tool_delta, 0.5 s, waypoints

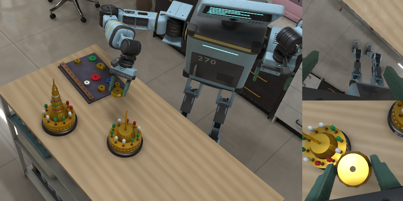R -51 1143 1142, -23 85 -47, -90 0 44, 59. L 560 928 1033, 0 100 0, -94 0 34, 110. Base. Camera 1356, 6 72 69, 100 -9 0

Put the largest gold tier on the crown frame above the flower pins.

R580401497502502496490 L500500500 B500500500
